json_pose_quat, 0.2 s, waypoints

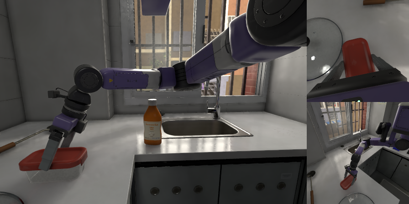R 545 503 69, -3 44 -90, 100 5 0, 97. Camera 120 217 307, 98 -4 -18, -4 -100 -1
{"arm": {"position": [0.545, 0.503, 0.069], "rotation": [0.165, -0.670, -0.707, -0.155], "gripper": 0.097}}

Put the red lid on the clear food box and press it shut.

{"arm": {"position": [0.545, 0.501, 0.051], "rotation": [0.161, -0.671, -0.708, -0.154], "gripper": 0.087}}
